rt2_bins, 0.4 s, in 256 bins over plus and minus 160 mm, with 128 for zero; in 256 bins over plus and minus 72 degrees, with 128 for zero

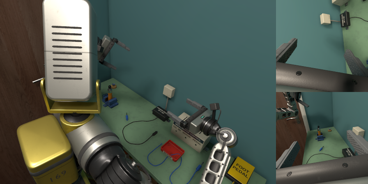R 429 -104 299, 0 100 -7, 99 0 10, 110. L 368 257 393, 76 -35 -55, -49 26 -83, 110. Base. Camera -71 -407 766, 53 61 -59, 79 -62 6

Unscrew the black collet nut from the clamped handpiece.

0 128 128 128 128 128 128 0 141 146 88 176 138 106 0 128 128 128
